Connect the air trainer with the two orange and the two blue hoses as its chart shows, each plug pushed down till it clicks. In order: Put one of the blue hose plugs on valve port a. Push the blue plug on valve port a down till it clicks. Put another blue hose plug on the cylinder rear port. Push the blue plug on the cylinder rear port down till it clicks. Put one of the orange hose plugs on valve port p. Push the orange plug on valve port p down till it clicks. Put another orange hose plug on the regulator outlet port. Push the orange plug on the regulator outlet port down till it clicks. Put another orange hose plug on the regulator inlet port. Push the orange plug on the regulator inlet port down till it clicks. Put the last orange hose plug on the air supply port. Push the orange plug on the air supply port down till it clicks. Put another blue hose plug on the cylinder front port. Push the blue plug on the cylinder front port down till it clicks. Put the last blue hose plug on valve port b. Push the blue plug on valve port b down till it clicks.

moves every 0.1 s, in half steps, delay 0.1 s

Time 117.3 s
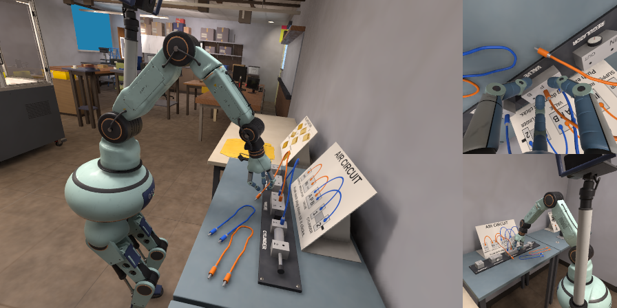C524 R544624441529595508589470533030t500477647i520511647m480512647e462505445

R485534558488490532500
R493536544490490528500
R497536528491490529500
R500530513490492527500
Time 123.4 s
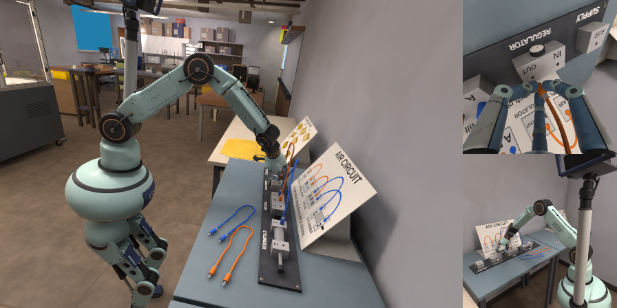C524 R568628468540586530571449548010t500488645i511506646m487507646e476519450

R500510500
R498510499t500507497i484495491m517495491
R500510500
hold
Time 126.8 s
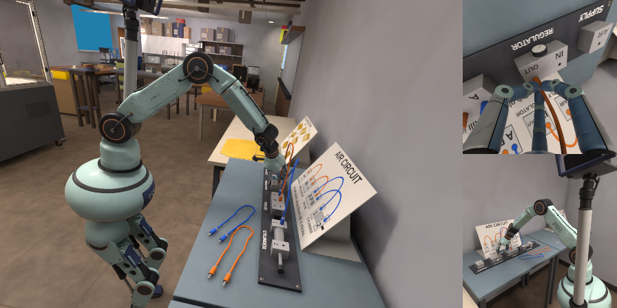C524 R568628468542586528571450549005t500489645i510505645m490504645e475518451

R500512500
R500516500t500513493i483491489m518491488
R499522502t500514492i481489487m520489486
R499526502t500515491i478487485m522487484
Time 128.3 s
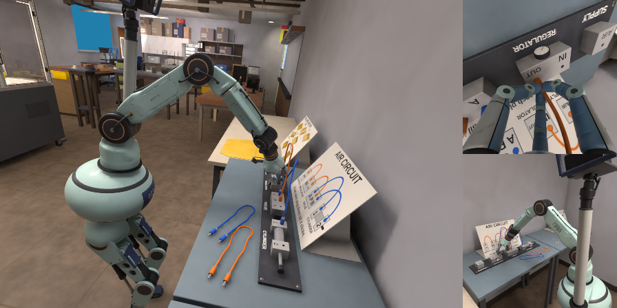C524 R568630468542586528571449549004t500493644i510507645m491507645e476519450

R502510501t500507496i485490490m515490490
Rt500494501i499498498m501498498
Rt500486502i509504501m490504501
R500508500t500485503i510505502m489505502
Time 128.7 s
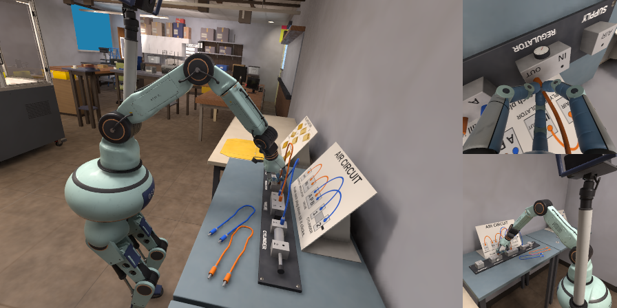C524 R568630468542586528571449549008t500490644i511507645m490507645e476519451

R500504500t500489502i511505502m488505502
R498496499t500496501i505503501m494503501
R495492497i501501500m499501500
R491488495499498502500i499499500
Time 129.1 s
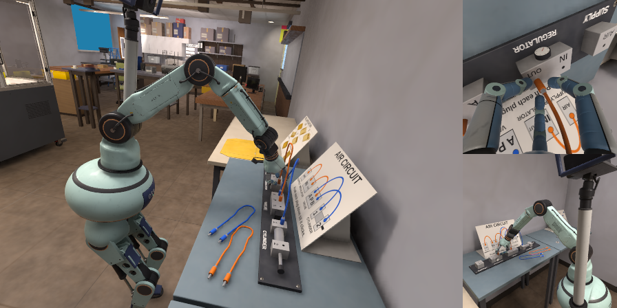C524 R567631467542586528571450549032t500477647i521512646m479512647e475519450

R483484489493490510500i499499500
R471484478484484517500
R458482464480482521500
R445482450479484523500
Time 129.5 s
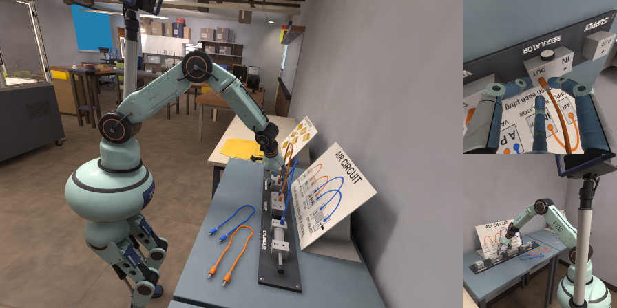C524 R563628465534590526571457556031t500476647i520511646m480512646e474517450

R435486439481486524500
R430490431482486522500
R432494428483488520500
R434496424483490518500
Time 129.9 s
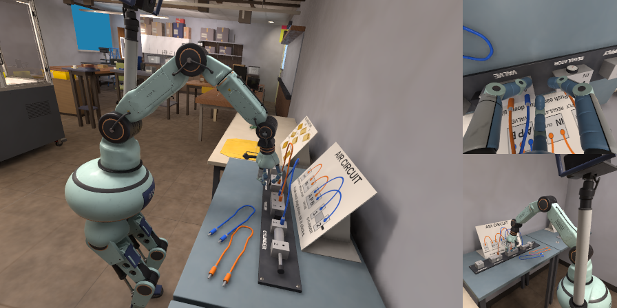C524 R548624450516598514568479570031t500476647i520511646m480512646e468511446

R434500420483492518500
R437502417484492517500
R440504416485492515500
R444506414485494515500
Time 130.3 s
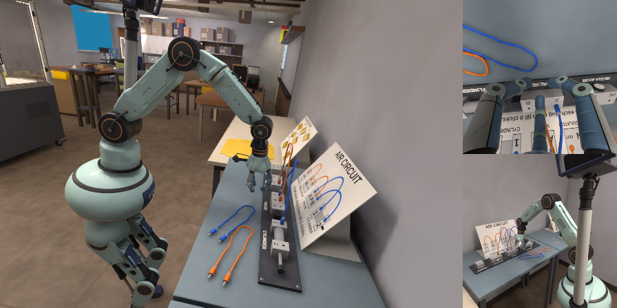C524 R534624432504600504565495576031t500476647i520511646m480512646e464508442

R447508413484494514500
R450510410484492514500
R452510411484494514500
R456512409483494516500
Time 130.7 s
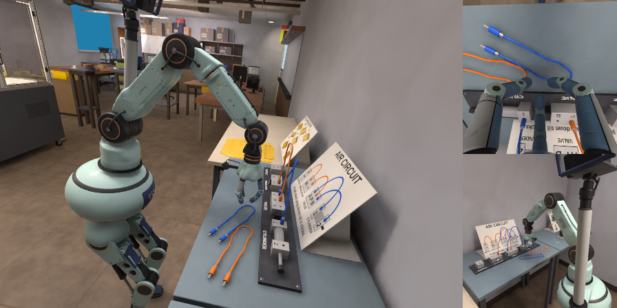C524 R523626413494600493561510579031t500476647i520511646m480512646e463507436

R460514409483494516500
R464516406483492516500
R468516406481492515500
R472518404478492516500
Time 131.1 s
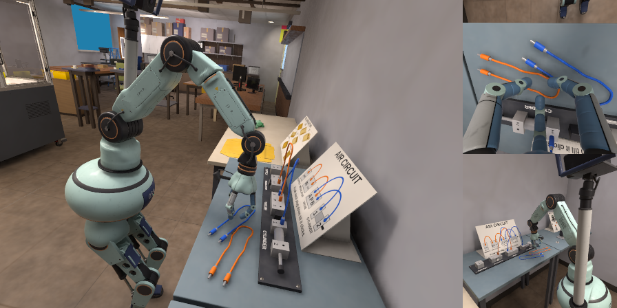C524 R515628395485597482556523580031t500476647i520511646m480512646e464510431

R476522404475492516500
R481524408473492517500
R486524420470490518500
R491524436468490517500
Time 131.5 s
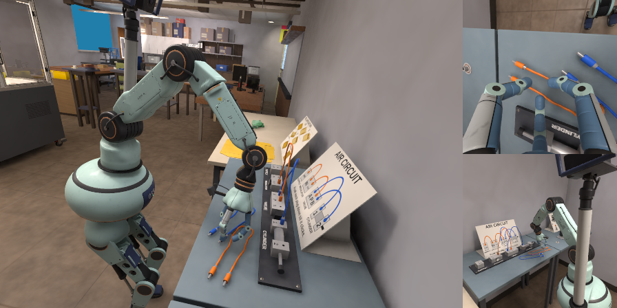C524 R510632374476590465547543577031t500476647i520511646m480512646e468516425

R495522454468490517500
R497522467468488517500
R499520481467488514500
R500516491468488513500
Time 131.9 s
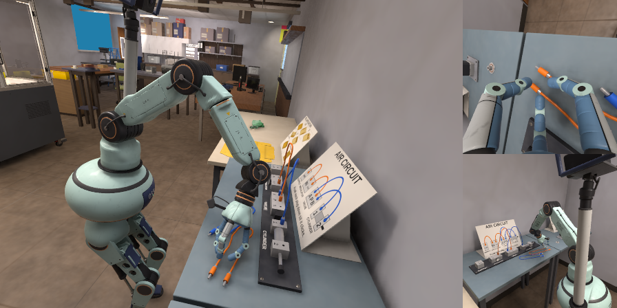C524 R508637361468575441533567567031t500476647i520511646m480512646e476527424

R501508498480492508500
R500504500
hold
hold
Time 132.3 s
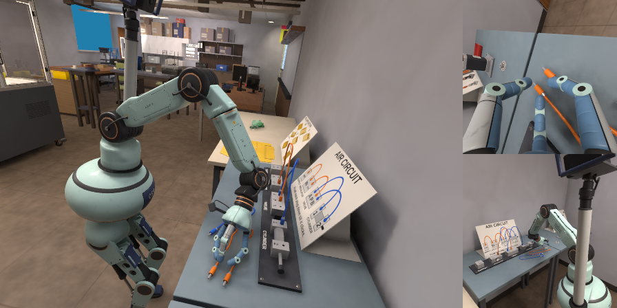C524 R508638360468566432527575560031t500476647i520511646m480512646e478529425

R509506487499498502500t500504500i497498500m503498500
R518514474497496501500t500506498i494497498m506496498
R520522470498496499500t500503500i497499500m503498500
R518526474498496499500t500507498i492496497m508496497
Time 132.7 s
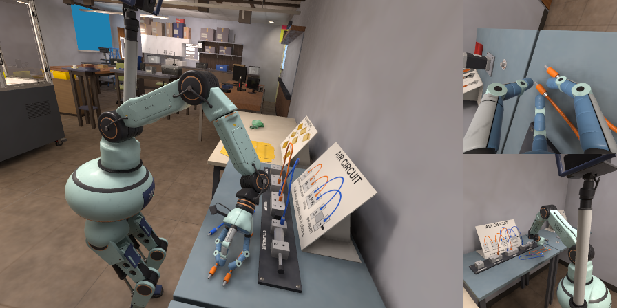C524 R510639358469565431526576560025t500480646i518510646m482510646e479532423

R511528483t500499501i501501501m499501501
R506526489500498500500i502501501m498501501
R503514495t500497501
hold
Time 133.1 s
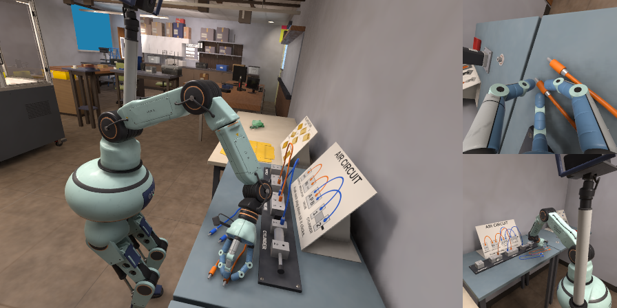C524 R513645353470565430525576560020t500481647i516508645m484508646e481538421

R498504499
Ri502503502
Rt500505500i498501502m502500502
R498502499i497500501m503500501
R500502500t500505500i496500501m504499501
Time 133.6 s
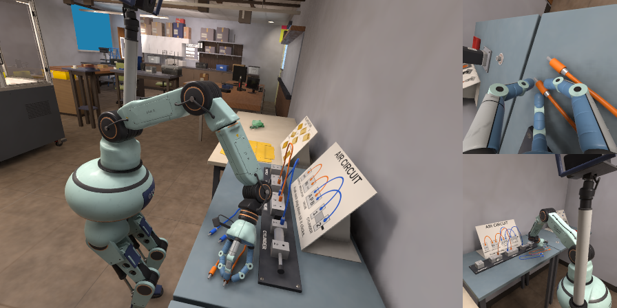C524 R513645353470565430525576560017t500483647i515507646m485507646e481538421

R500504500t500501500i498501500m502500500
Rt500503498i495499497m505498497
R498504499t500505497i492498496m508498496
R498504499t500506497i490497495m510496495
